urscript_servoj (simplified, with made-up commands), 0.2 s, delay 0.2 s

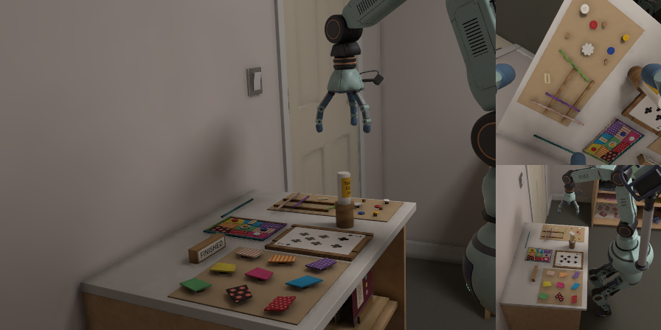R joints 31 1 106 6 64 -119, 344 -200 1030, 0 0 -100, 8 100 0, 128, tips 0 -72 147, 62 36 147, -62 36 147. Torso joints 194. Base. Camera 50 1199 1253, 38 -90 -22, -93 -37 -7
servoj([0.5420, 0.0191, 1.8505, 0.1034, 1.1157, -2.0692])
rq_move(25)
set_thumb([0.000, -0.072, 0.147])
set_index([0.062, 0.036, 0.147])
set_middle([-0.062, 0.036, 0.147])
set_torso([0.194])
set_base([0.000, 0.000, 0.0000])

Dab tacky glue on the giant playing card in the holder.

servoj([0.3403, -0.0685, 2.0277, 0.0751, 1.0175, -1.5469])
rq_move(71)
set_thumb([0.000, -0.062, 0.147])
set_index([0.048, 0.027, 0.147])
set_middle([-0.048, 0.027, 0.147])
